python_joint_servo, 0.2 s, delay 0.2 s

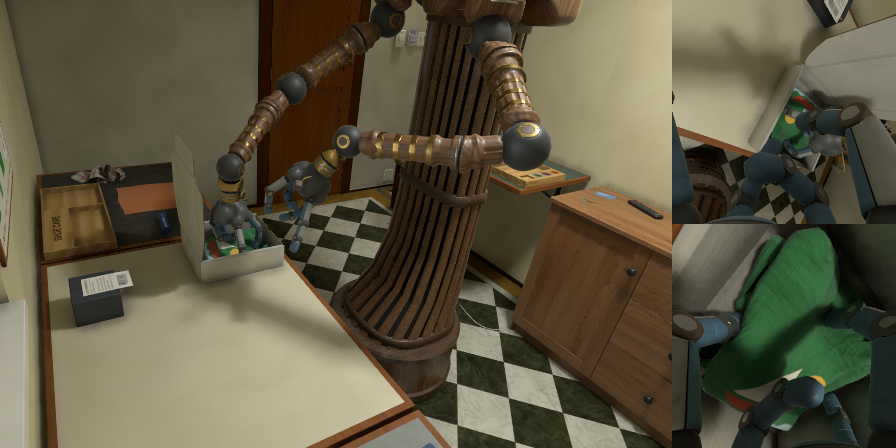R joints 6 58 -89 44 66 -67 -47, 765 -6 784, 0 0 -100, 0 100 0, 141, tips 0 -70 179, 77 1 177, 0 90 179, 26 0 113. L joints 66 67 -109 114 46 -50 -128, 698 198 1000, 50 -34 -80, 84 -3 54, 29, tips 0 32 177, 146 0 157, 0 -17 179, 26 0 113. Torso joints 504. Base. Camera 1173 1208 1568, -49 -74 -47, -86 51 9
right.servo_j([0.102, 1.004, -1.558, 0.773, 1.146, -1.178, -0.819])
right.gripper.move(0.141)
right.move_thumb(0.000, -0.070, 0.179)
right.move_index(0.077, 0.001, 0.177)
right.move_middle(0.000, 0.090, 0.179)
right.move_ring(0.026, 0.000, 0.113)
left.servo_j([1.159, 1.162, -1.895, 1.992, 0.799, -0.865, -2.237])
left.gripper.move(0.029)
left.move_thumb(0.000, 0.032, 0.177)
left.move_index(0.146, 0.000, 0.157)
left.move_middle(0.000, -0.017, 0.179)
left.move_ring(0.026, 0.000, 0.113)
torso.move(0.504)
base.move(0.000, 0.000, 0.000)

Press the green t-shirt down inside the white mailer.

right.servo_j([0.164, 1.019, -1.570, 0.900, 1.110, -1.224, -0.756])
right.gripper.move(0.140)
right.move_index(0.086, 0.000, 0.179)
right.move_ring(0.025, 0.000, 0.113)
left.servo_j([1.160, 1.162, -1.895, 1.994, 0.799, -0.865, -2.236])
left.gripper.move(0.030)
left.move_index(0.145, 0.000, 0.157)
left.move_middle(0.000, -0.017, 0.178)
left.move_ring(0.025, 0.000, 0.113)
